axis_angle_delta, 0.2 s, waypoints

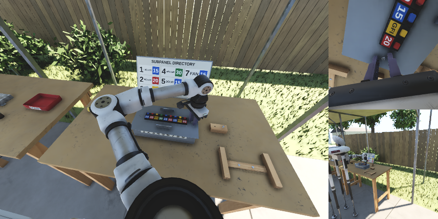R 667 -63 90, 0 0 -100, 81 59 0, 22. Base. Head 10 46. Camera 249 14 585, 69 12 -72, 18 -98 0

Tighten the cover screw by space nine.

rotation: -0.88 0.04 0.47 0.1; gripper: 2.2
base: 0.0 0.0 0.0
